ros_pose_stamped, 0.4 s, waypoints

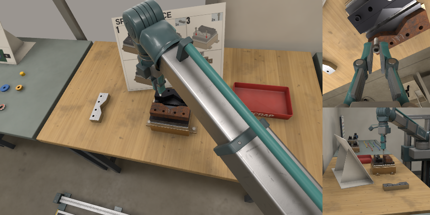R 630 -519 183, 0 0 -100, -87 49 0, 10. Base. Camera 480 -184 638, 23 -48 -84, -96 -24 -12
pose: {position: {x: 0.6295, y: -0.5185, z: 0.1835}, orientation: {x: 0.504, y: -0.864, z: 0.000, w: 0.002}}
gripper: {position: 0.0105}
base: {forward: 0.0000, left: 0.0000, turn_left: 0.000}

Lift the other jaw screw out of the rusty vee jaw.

pose: {position: {x: 0.6171, y: -0.5565, z: 0.1776}, orientation: {x: 0.096, y: -0.995, z: -0.001, w: 0.002}}
gripper: {position: 0.0000}
base: {forward: -0.0006, left: 0.0000, turn_left: 0.000}
